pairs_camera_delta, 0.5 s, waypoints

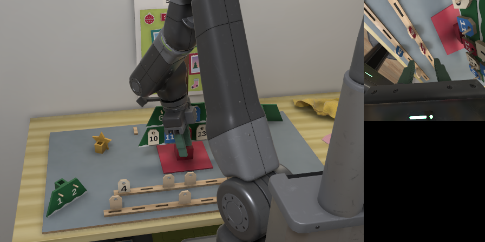R 9 68 1223, 20 85 48, 23 -52 82, 42. Base. Camera 838, 1 -85 -53

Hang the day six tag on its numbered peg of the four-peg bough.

position x=-38 y=+32 z=+13 rotation rx=+1.0 ry=+42.1 rz=+28.9
